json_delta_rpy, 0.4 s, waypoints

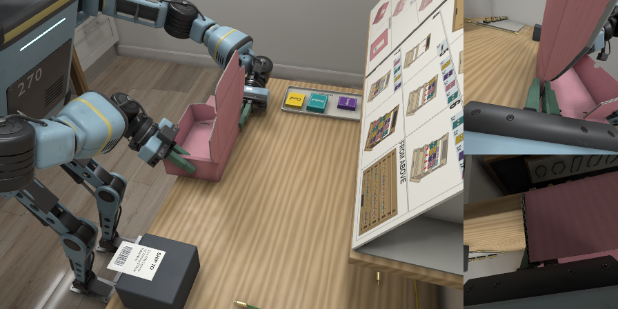R 548 -103 41, 77 0 -64, -3 100 -3, 9. L 613 89 39, -6 -98 -20, -100 6 0, 6. Base. Camera 837 -690 682, -22 69 -69, 96 27 -3

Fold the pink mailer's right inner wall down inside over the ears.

{"right": {"position": {"x": 0.5, "y": 1.9, "z": -1.9}, "rotation": {"roll": 1.3, "pitch": -0.6, "yaw": 0.2}, "grip": 0.00}, "left": {"position": {"x": -1.6, "y": -3.0, "z": -1.3}, "rotation": {"roll": 0.0, "pitch": -0.3, "yaw": -0.4}, "grip": 0.00}, "base": {"forward": -0.1, "left": -0.1, "turn_left": 0.0}}
